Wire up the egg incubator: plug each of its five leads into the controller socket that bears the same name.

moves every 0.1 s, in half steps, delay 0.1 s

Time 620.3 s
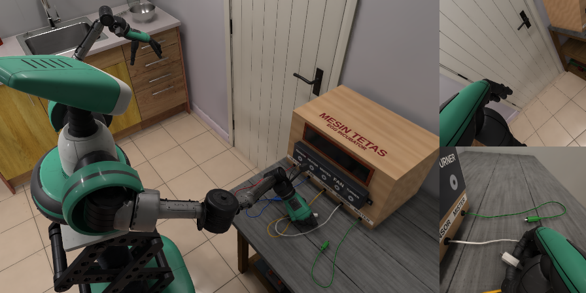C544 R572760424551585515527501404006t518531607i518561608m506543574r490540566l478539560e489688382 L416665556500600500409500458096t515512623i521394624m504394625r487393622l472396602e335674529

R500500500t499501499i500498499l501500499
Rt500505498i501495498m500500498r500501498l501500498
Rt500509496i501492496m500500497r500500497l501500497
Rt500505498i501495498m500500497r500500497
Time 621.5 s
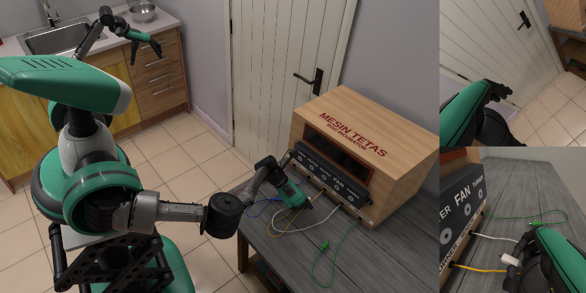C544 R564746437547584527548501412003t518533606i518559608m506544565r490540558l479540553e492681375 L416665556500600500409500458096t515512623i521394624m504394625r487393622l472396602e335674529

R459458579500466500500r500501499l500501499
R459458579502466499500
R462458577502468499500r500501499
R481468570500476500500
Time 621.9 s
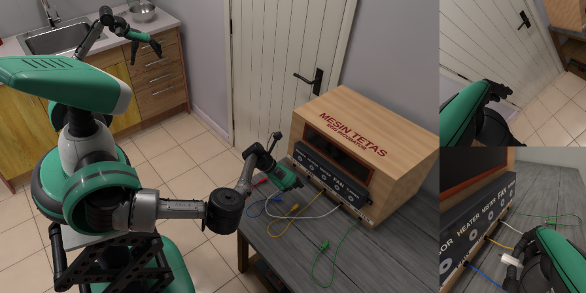C544 R556738452541584536565501424004t518533606i518559608m506545564r490541557l478541552e493679376 L417665556500600500409499458096t515512623i521394624m504394625r487393622l472396602e335674529

R504478561500486500500
R517490547500492500500
R519494533
R513496516
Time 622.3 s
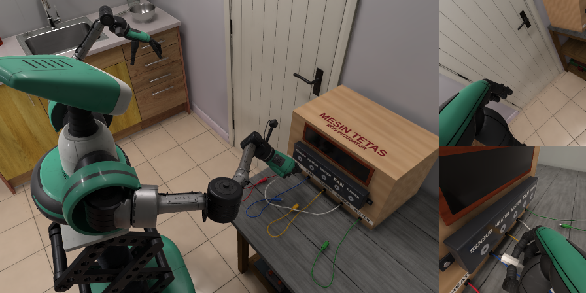C544 R557735464537584540573501431004t518533606i518559608m506545564r490542557l478541552e492677385 L417665556500600500409499458096t515512623i521394624m504394625r487393622l472396602e335674529

R504496504502500499500
hold
hold
R504498504498504501500
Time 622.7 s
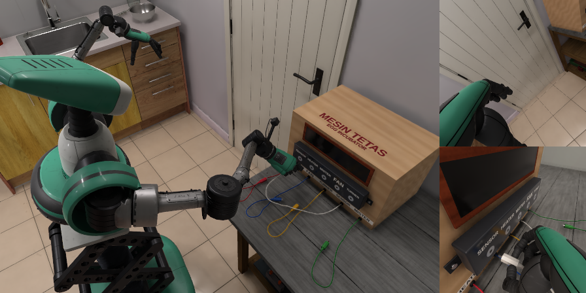C544 R558734465537584540573501431004t518533606i518559608m506545564r490542557l478541552e492677386 L416665556500600500409500458096t515512623i521394624m504394625r487393622l472396602e335674529

R507496510499508503500
R509494513499510503500
R508494512497510504500
R507496510
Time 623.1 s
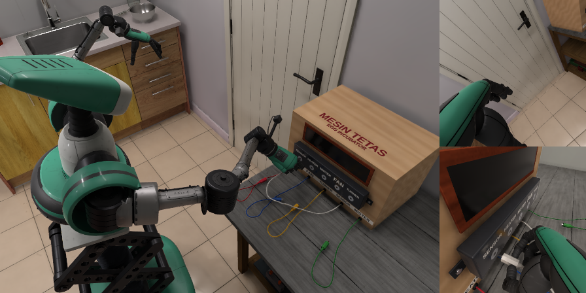C544 R560734467538585537569502427004t518533606i518559608m506545564r490542557l478541552e491676390 L416665556500600500409500458096t515512623i521394624m504394625r487393622l472396602e335674529

R508496507500504500500
R510498506
R509498509
R508498507i501494498r499501500
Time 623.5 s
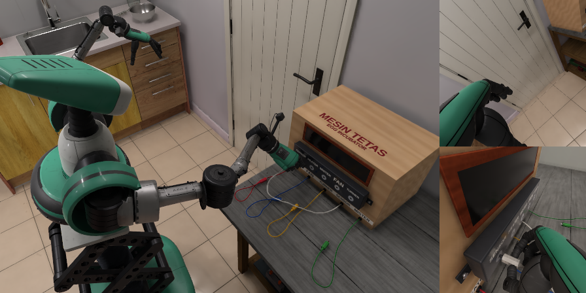C544 R561733468538585536567502425004t517534605i518560608m506545564r490542557l478541552e489676395 L416665556500600500409500458096t515512623i521394624m504394625r487393622l472396602e335674529

Rt502504498i501493497m500500499r499501499
R504500504t502505498
Rt502506498i501491496r500501499l500501499
Rt502507497i502491495
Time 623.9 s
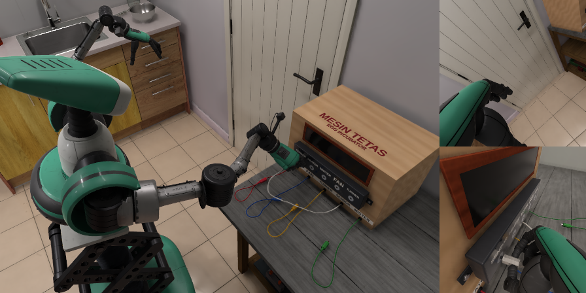C544 R562733468538585536567502425003t516534605i518559608m506545563r490543556l478542551e489676396 L416665556500600500409500458096t515512623i521394624m504394625r487393622l472396602e335674529

Rt502510496i502488493
R506500508t503515493i503483490
R511500513t503517491i504482489
R513500518t504516492
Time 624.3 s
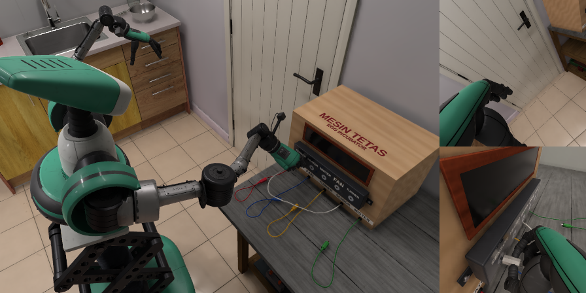C544 R563733468538585536566502425002t515535604i519559608m506545563r490543556l478542551e488676397 L416665555500600500409500458096t515512623i521394624m504394625r487393622l472396602e336674529

R514500520
hold
R511500517500498500500
hold
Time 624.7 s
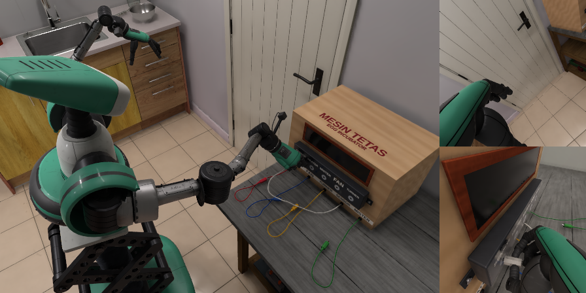C544 R563733469538585536566502425002t514535604i518559608m506545563r490543556l478542551e487677399 L416665555500600500409500458096t515512623i521394624m504394625r487393622l472396602e335674529

hold
R513502521
R515502526
R513502525
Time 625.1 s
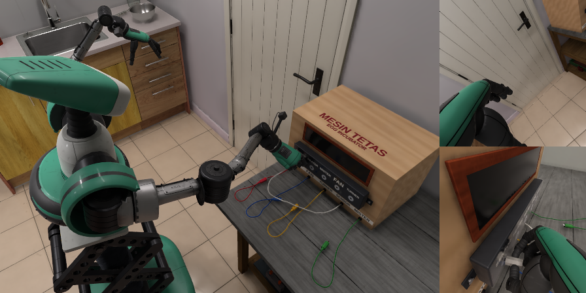C544 R564734470539585536566502425002t514535604i518559607m506545563r490543556l478542551e486677401 L416665555500600500409500458096t515512623i521394624m504394625r487393622l472396602e335674529

hold
hold
hold
R506498521
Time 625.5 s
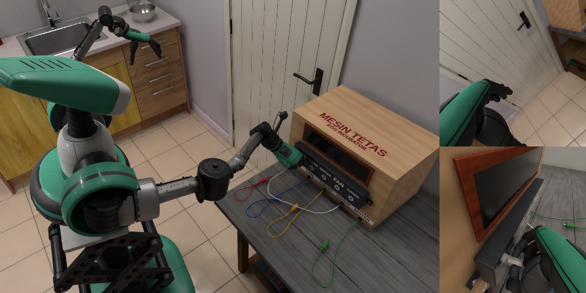C544 R565734470539585535566502425002t514535604i518559608m506545563r490543556l478542551e486677402 L416665555500600500409500458096t515512623i521394624m504394625r487393622l472396602e335674529

R508498525
hold
hold
hold
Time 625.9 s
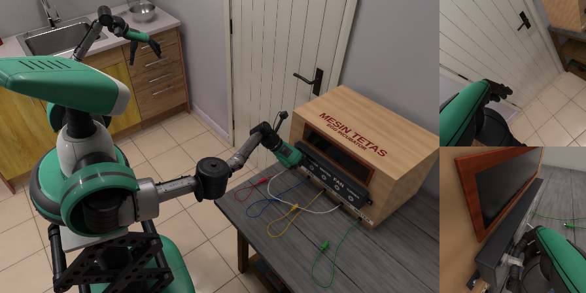C544 R565734471539585535565502424002t514536604i518560608m506545563r490543556l478542551e485677403 L416665555500600500409500458096t515512623i521394624m504394625r487393622l472396602e335674529

R503500514500496500500t503508497i502490496
R498500505500498500500t500500501i500499500
R496500500t500499500i500501500
R495498498498500501500t500498500
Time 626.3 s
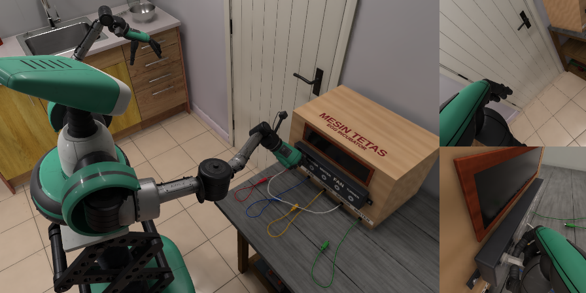C544 R564734471539585536566502424003t514535605i518562608m506545563r490543556l478542551e487677401 L416665556500600500409500458096t515512623i521394624m504394625r487393622l472396602e335674529

R493498495498502501500t500497500i500500499
R487498493500506500500t500497500i500501499
R483498488500508500500t501494501i499505499m500499504r500499504l501498502
R481500485499510498500t502496501m500500506l500499502
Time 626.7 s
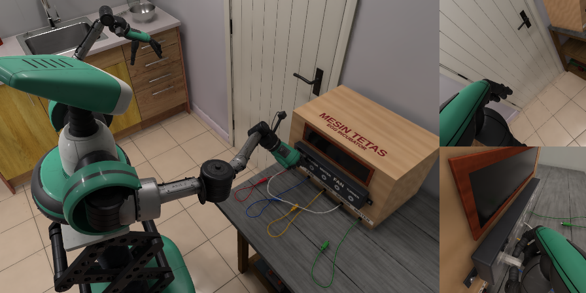C544 R562733469540585534563501422009t514531605i518564607m506544564r490543557l478542551e487676399 L416665556500600500409500458096t515512623i521394624m504394625r487393622l472396602e335674529

R483502484499512498500t503497501m500500506r500498507l500499504
R485502487499510498500t503502501i500497500m500500508r500498507l501498507
R490500494500506500500t502504501
Ri501495501
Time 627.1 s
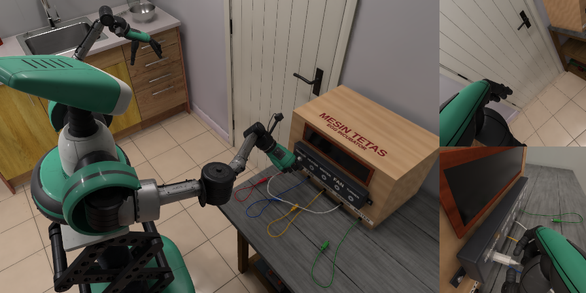C544 R559734466544585531557500418009t517530606i518565607m506544573r490540565l479539558e488677397 L416665556500600500409499458096t515512623i521394624m504394625r487393622l472396602e335674529

R500500500t500503500i500495500m500500501
Ri501495500
Ri501495500
Rt500502500i500495500
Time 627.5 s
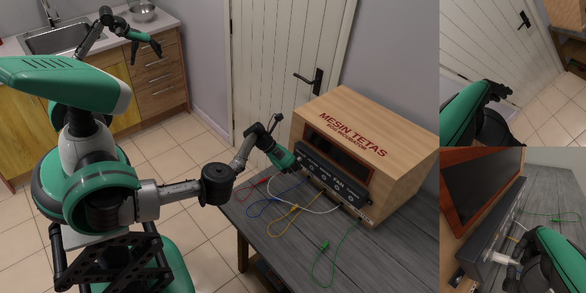C544 R559734466543585531557501418003t517533606i519559608m506544574r490540566l479539559e488677398 L417665556500600500409500458096t515512623i521394624m504394625r487393622l472396602e335674529

Rt500503500i500495500
Rt500503500i500495500
R503498501t500503500i501494499
Rt500499500i500497499
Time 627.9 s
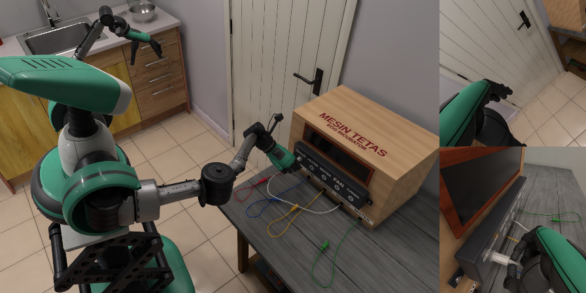C544 R559734466543585531557501418000t517536607i519555609m506543574r490540566l479539559e488677398 L416665556500600500409500458096t515512623i521394624m504394625r487393622l472396602e335674529

Rt501506496i502492495m500500499r500500499l500500499
Rt502513492i503486490m500500497r500500497l500500498
Rt502518489i504482487m500500497l501500497
Rt502517490m500500497r500500497
